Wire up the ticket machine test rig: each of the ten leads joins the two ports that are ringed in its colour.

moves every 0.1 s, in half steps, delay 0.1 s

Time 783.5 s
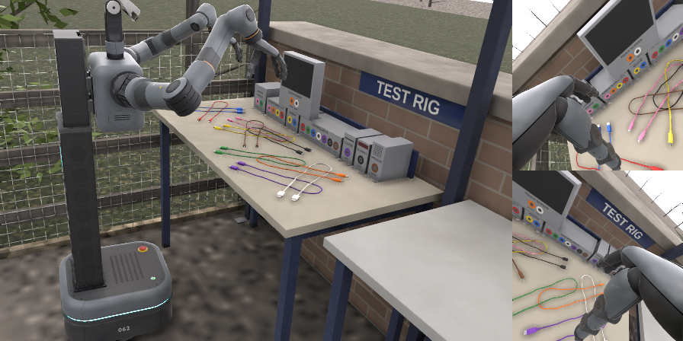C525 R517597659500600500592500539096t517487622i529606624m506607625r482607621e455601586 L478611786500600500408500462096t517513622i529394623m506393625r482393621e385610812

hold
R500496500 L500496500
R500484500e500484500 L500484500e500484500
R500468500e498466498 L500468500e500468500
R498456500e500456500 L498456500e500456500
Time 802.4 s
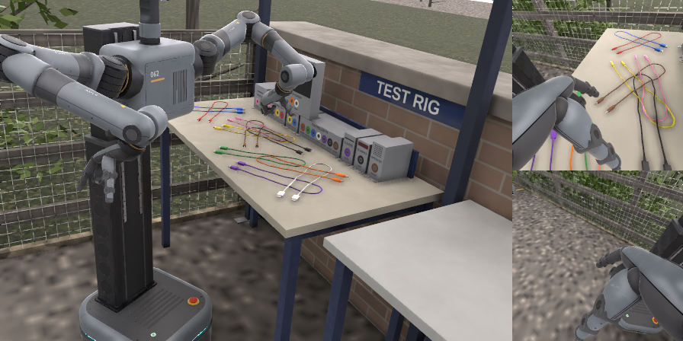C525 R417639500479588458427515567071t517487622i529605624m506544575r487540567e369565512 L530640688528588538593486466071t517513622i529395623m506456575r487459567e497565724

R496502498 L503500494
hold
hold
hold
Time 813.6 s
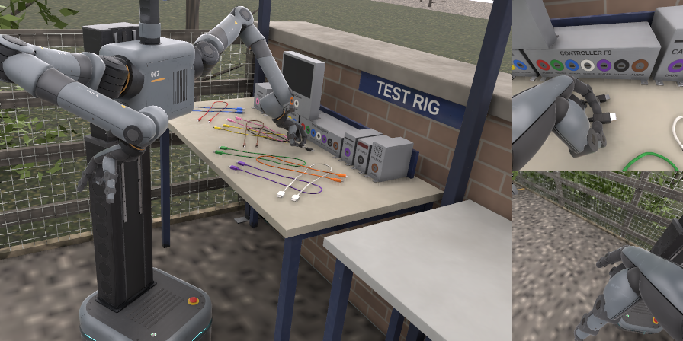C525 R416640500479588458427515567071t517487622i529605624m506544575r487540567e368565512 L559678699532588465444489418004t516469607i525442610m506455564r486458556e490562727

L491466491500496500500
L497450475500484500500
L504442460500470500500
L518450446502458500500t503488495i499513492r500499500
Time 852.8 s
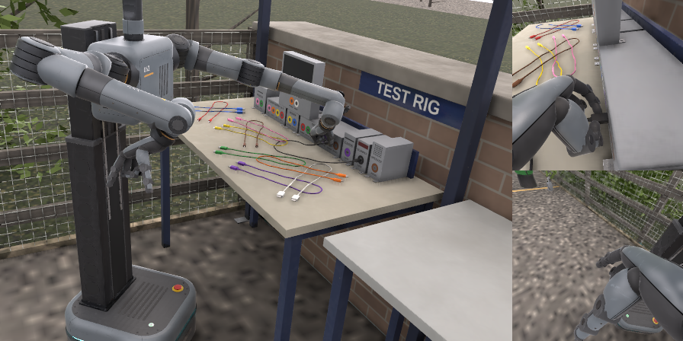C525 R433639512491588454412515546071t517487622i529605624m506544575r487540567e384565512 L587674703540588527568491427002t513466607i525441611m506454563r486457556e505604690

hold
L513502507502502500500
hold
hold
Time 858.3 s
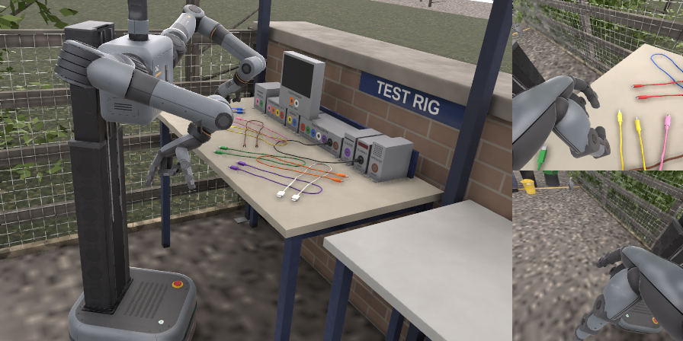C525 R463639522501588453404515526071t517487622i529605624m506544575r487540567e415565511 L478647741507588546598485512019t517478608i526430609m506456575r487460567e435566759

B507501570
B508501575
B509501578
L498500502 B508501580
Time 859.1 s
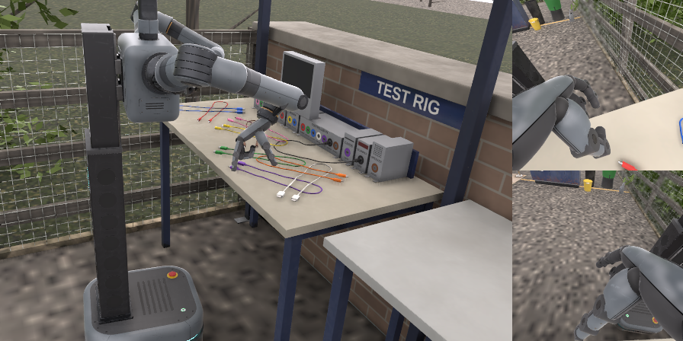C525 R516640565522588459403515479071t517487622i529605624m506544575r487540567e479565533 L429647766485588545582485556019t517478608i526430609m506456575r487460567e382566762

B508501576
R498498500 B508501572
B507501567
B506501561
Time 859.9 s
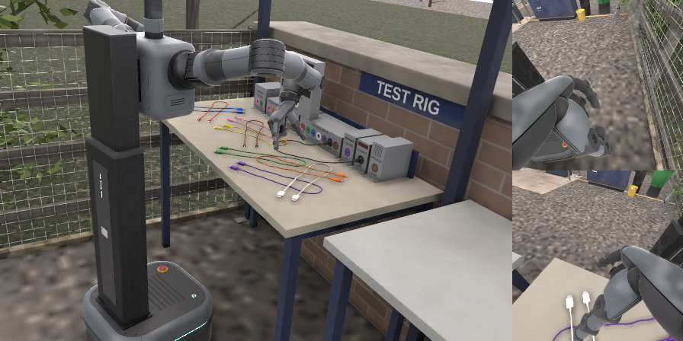C525 R541639613536588470418515445071t517487622i529605624m506544575r487540567e517565570 L385647768470588536555486582019t517478608i526430609m506456575r487460567e343566747

B503501526
B502500517
R500500496 L502498500 B501500508
hold
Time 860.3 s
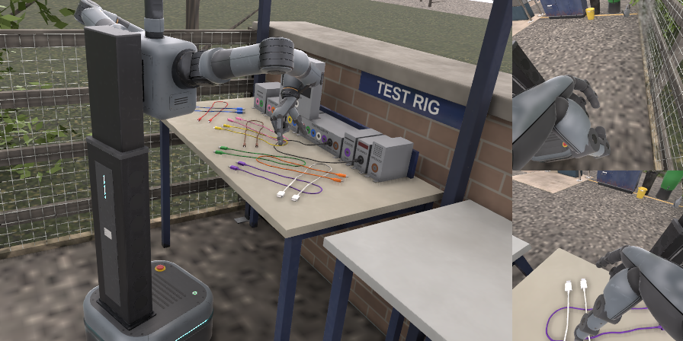C525 R543639621538588472421515440071t517487622i529605624m506544575r487540567e522565576 L378647767468588534550485585019t517478608i526430609m506456575r487460567e338566743

hold
R498500500 L500500498
hold
hold
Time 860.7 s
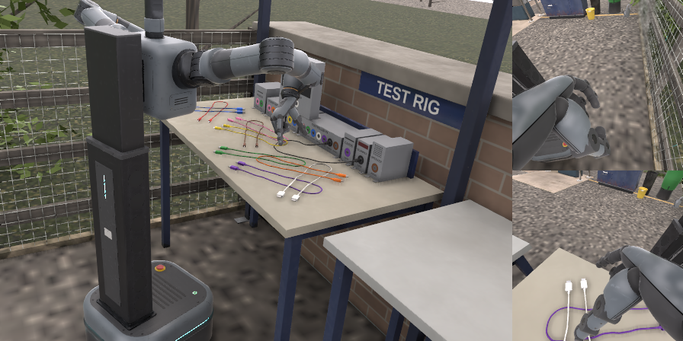C525 R542639621538588472421515440071t517487622i529605624m506544575r487540567e522564576 L378647766468588534550485585019t517478608i526430609m506456575r487460567e338566743

hold
hold
R496502516500506500500t500503501i499492502
R490506535500514500500t500508502i499486502
R485510561502520498500t500512501i499485498
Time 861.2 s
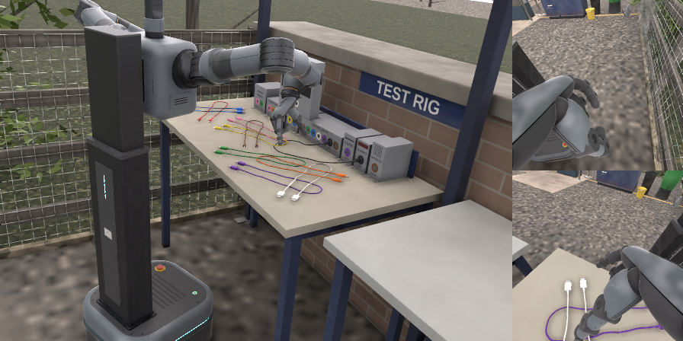C525 R542640623537588471419515443067t517489622i528600625m506544575r487540567e524566579 L378647766468588534550485585019t517478608i526430609m506456575r487460567e338566743

R479514580502526498500t500510501i499489495
R475518596502528498500t500510497i500490488
R473520602502528498500t500511491i499489486
R473522604502528498500t500512486i499489490
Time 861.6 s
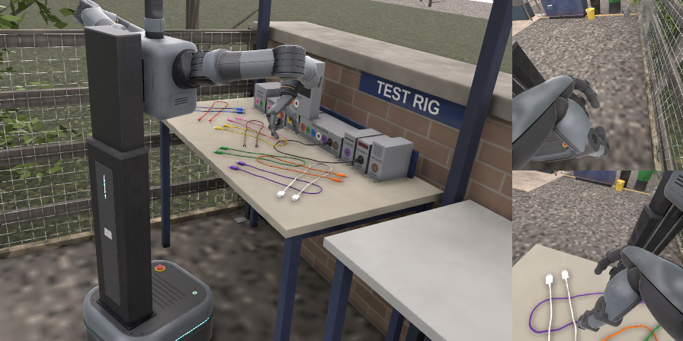C525 R537643641532588465410516460043t517503622i527582616m506544575r487540567e535574593 L378647766468588534550485585019t517478608i526430609m506456575r487460567e338566743

R472522606502528498500t500511487i499490496
R472524606502528498500t500510492e527530583
R470524605502526496500t500510497i500495500e519528585
R472526606502526496500t500506499i500499499 Le500500500
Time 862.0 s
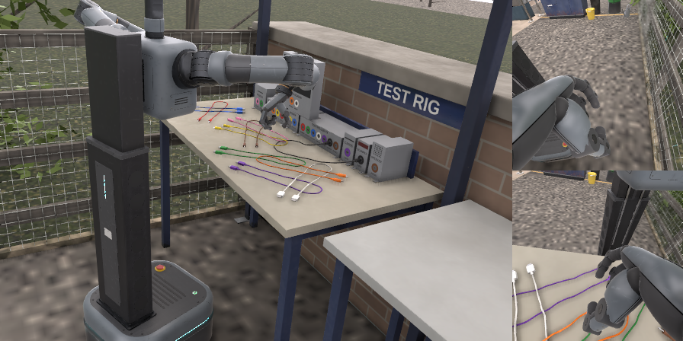C525 R530648664525588460404518480023t517518608i526570609m506544575r487540567e542582613 L378647766468588534550485585019t517478608i526430609m506456575r487460567e338567743

R472526606502526498500t500505498i499494497m500500498r500500499e507536583 Le502496504
R473528604504526498500t500498500i500498500m500500499r500501500
R473534602502526496500t500502500r500500501
R475534602502526496500t500501500i500499500r500500501
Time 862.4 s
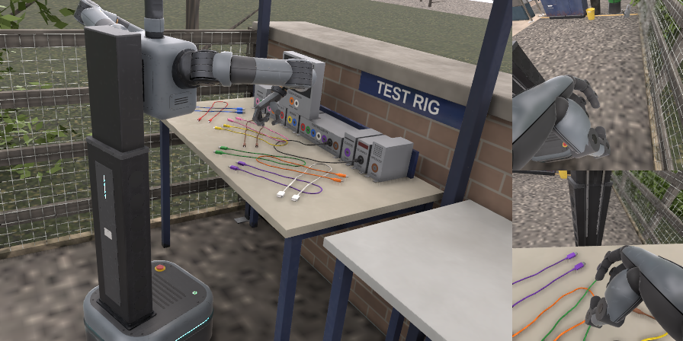C525 R523654687518588456402520500017t517522607i526566608m506544574r487540566e542590632 L378647766468588534550486585019t517478608i526430609m506456575r487460567e338566743

R475536602502526498500t501511497i499490496m500500498r500500498
R477542598502528496500t500501500i500501500m500500501r500500499
R480548590502528496500
R486552573502524496500t499497501r500500501
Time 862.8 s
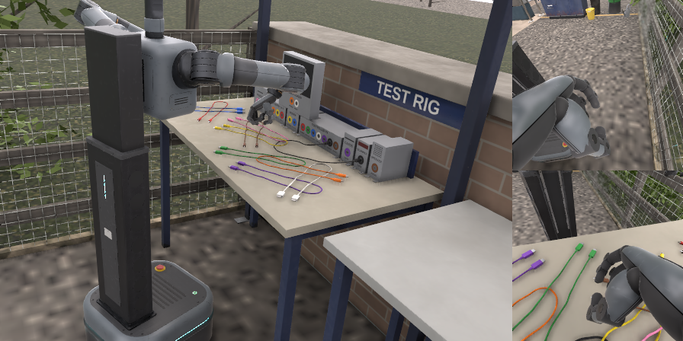C525 R518661707511588453404521518008t518529606i525561607m506544573r487540566e538596645 L378647766468588534550485585019t517478608i526430609m506456575r487460567e338566743

R492552551502520498500t500499501i500502501
R497546528504512498500
R503536510
R504520500
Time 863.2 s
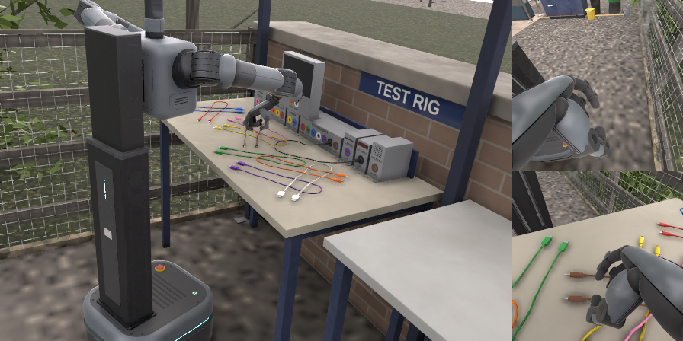C525 R515672719505588452408522532014t517526608i526567609m506544575r487540566e532602655 L378647767468588534550485585019t517478608i526430609m506456575r487460567e338566743

hold
hold
hold
Ri500499500
R500500496
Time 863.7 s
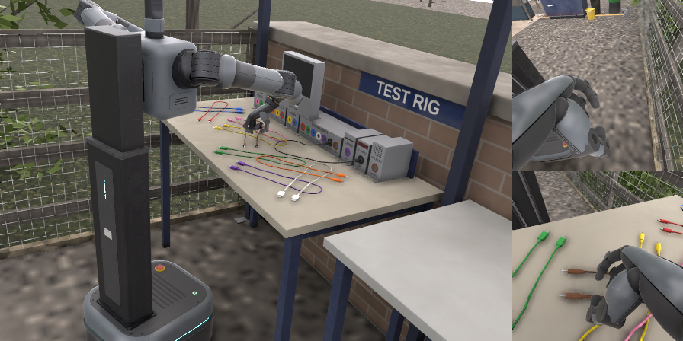C525 R516675719505588453408522532013t517526608i526567609m506544575r487540566e532604655 L378647766468588534550485585019t517478608i526430609m506456575r487460567e338566743

R501502490
R501504488
R501504490
R501504490
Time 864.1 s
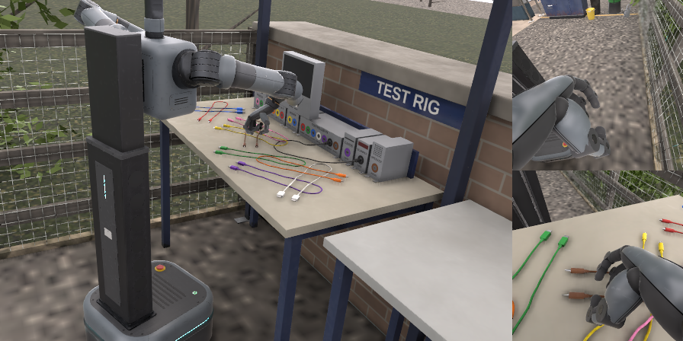C525 R516675717505588453408522532013t517526608i526566609m506544575r487540566e533604653 L378647766468588534550485585019t517478608i526430609m506456575r487460567e338566743

R501506490
R501506490498498500500
R501506490
R501506492
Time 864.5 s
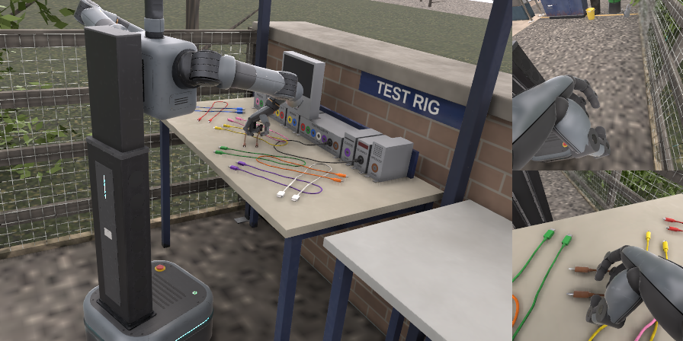C525 R516677715506588453408523531013t517526608i526566609m506544575r487540566e534604652 L378647766468588534550485585019t517478608i526430609m506456575r487460567e338566743

R501506492
R501506492
R501506492500498500500
R499508492
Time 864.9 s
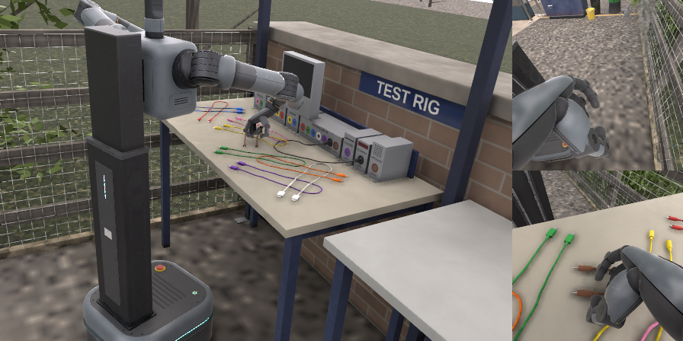C525 R516678714506588453408523531013t517526608i526566609m506544575r487540566e534604651 L378647766468588534550485585019t517478608i526430609m506456575r487460567e338566743

R499508492
R501508494
R501506494
R499508494
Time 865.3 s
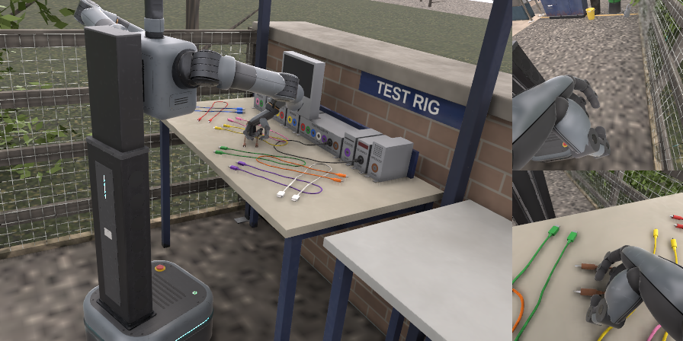C525 R516680712506588453407523530013t517526608i526566609m506544575r487540566e534605650 L378647766468588534550485585019t517478608i526430609m506456575r487460567e338566743

R500508496
R500510496
R500510496
R500510496
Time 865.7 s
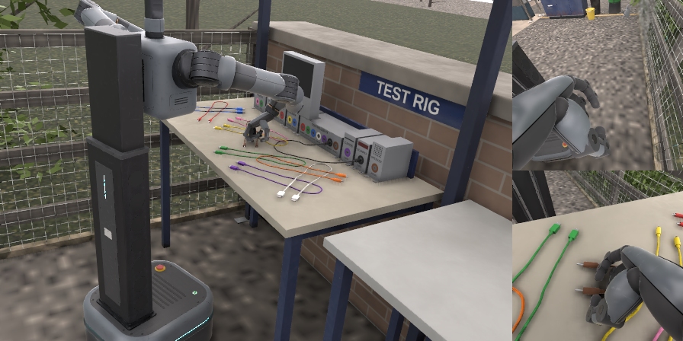C525 R516682711506588453407523530013t517526608i526566609m506544575r487540566e534606649 L378647766468588534550485585019t517478608i526430609m506456575r487460567e338566743

R500510498
R498508500
R500506500
R500508500
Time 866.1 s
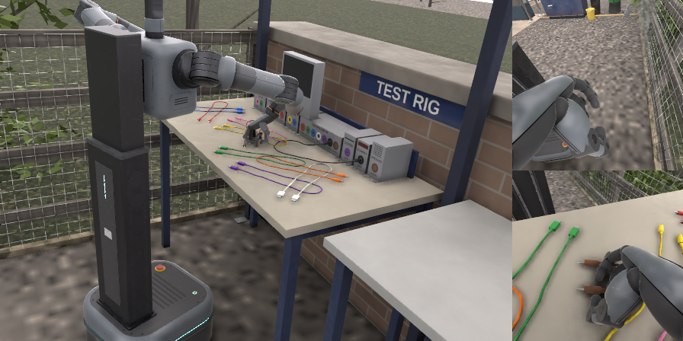C525 R516684711506588453407523530013t517526608i526566609m506544575r487540567e534607649 L378647766468588534550485585019t517478608i526430609m506456575r487460567e338566743

R500508500
R500508500
R500510500
R502498500
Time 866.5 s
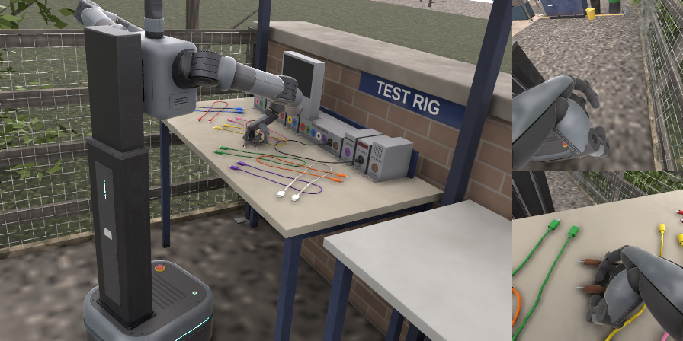C525 R516685711506588453407522530012t517526608i526565608m506544575r487540566e534607650 L378647766468588534550485585019t517478608i526430609m506456575r487460567e338566743

Ri500502502
R502500500i500502501
Ri500501500
hold
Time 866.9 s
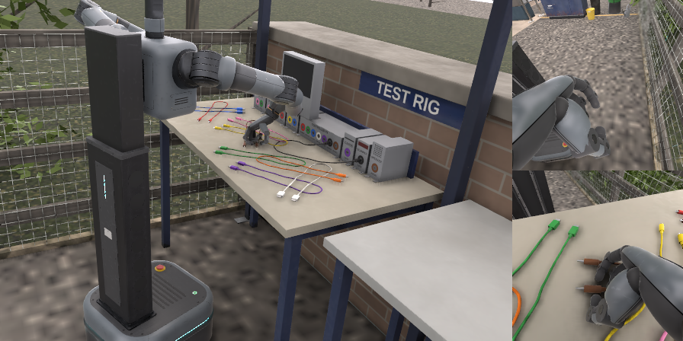C525 R516685711506588453407523530013t517526608i526566609m506544575r487540566e534607650 L378647766468588534550485585019t517478608i526430609m506456575r487460567e338566743

hold
hold
hold
R500502498t500505500i500496501
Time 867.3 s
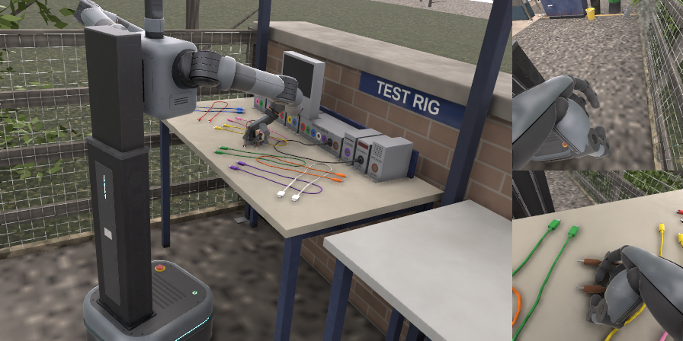C525 R516685711506588453407523530013t517526608i526566609m506544575r487540566e534607650 L378647766468588534550485585019t517478608i526430609m506456575r487460567e338566743

hold
R500504500i500495500
R502506500i500495500
R502506498t500501500i500495500
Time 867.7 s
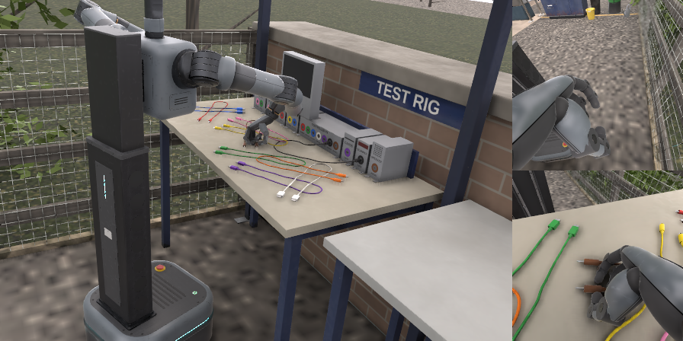C525 R516685711506588453407523530006t518530608i525561609m506544575r487540566e534607650 L378647766468588534550485585019t517478608i526430609m506456575r487460567e338566743

R502506498t500502499i500495500
Ri500495500
Rt500504500i500495500
Rt500501500i500499500
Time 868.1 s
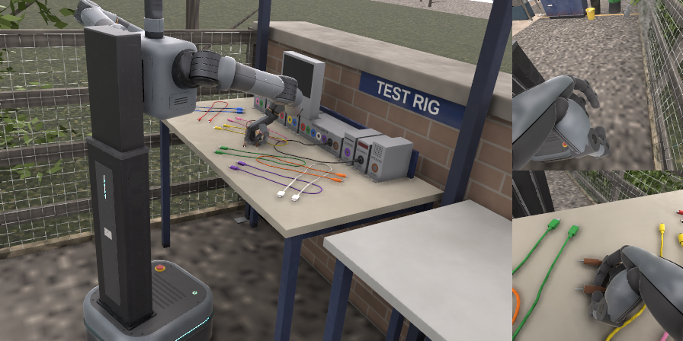C525 R516685711506588453407522530001t517532608i525555609m506544575r487540566e534607650 L378647766468588534550485585019t517478608i526430609m506456575r487460567e338566743

Rt501505498i500496498m500500498r500500499
R502496498t501509496i499493496m500500497r500500497
R502488498t501510496i499492495m500500497
R500478500t501508497i499493496m500500497r500500497
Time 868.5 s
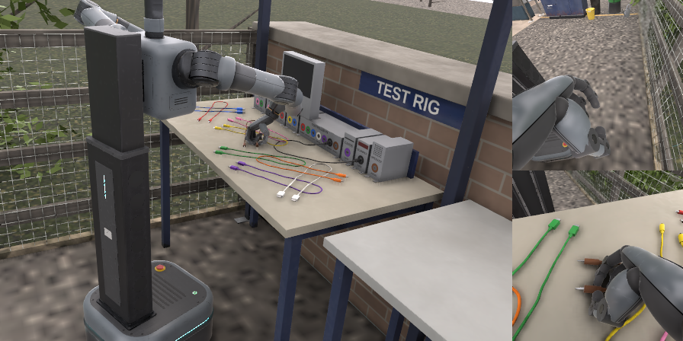C525 R516684711506588453407523530000t517533608i525554609m506544573r487540564e534607649 L378647766468588534550485585019t517478608i526430609m506456575r487460567e338566743

R498474500t501505498i500495498m500500497r500500497
R500474500t501504498i500496498m500500497r500500497
R500478500m500500497r500500497
R500484500m500500497r500501497
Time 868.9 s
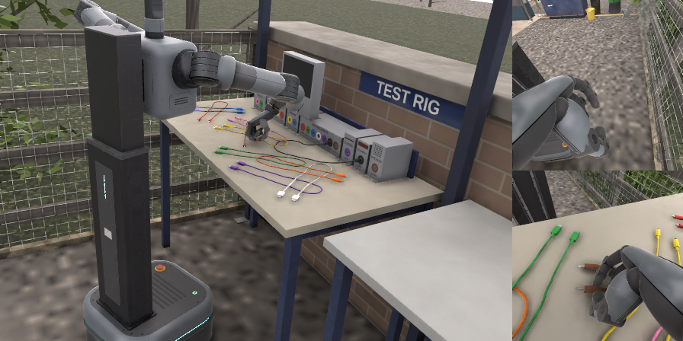C525 R516679711506588453407523530000t517533608i525555609m506544569r487540560e535604648 L378647766468588534550485585019t517478608i526430609m506456575r487460567e338566743

R500490500m500500497
R500494500
hold
hold
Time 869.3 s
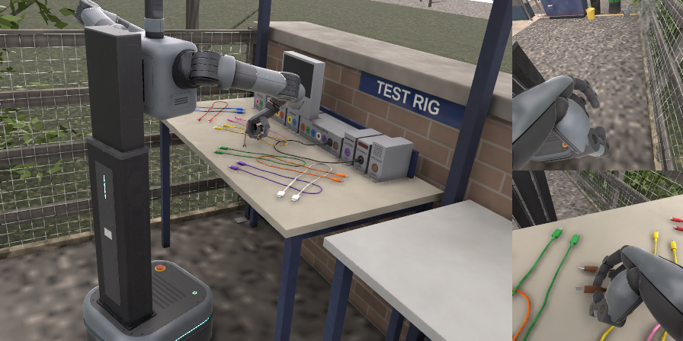C525 R516677711506588453407523530000t517533608i525555609m506544566r487541558e535603648 L378647766468588534550485585019t517478608i526430609m506456575r487460567e338566743

hold
R500484498t502506498i500495497m500501499r500501499
R502468496500496500500i500494497m500501498
R511456493502480500500r500501499
R520452486502466498500
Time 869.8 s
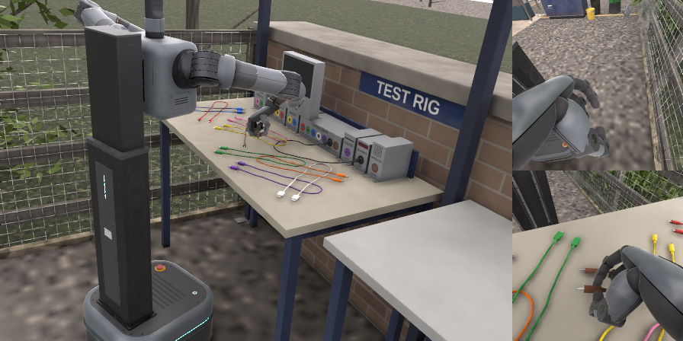C525 R517673710508588453406523527000t517533608i525554609m506545564r487542558e536600647 L378647766468588534550485585019t517478608i526430609m506456575r487460567e338566743

R528456481502456498500
R539466476500450498500t501507497r500500499
R545474475500446498500
R547480473502446498500t501508497i499493496
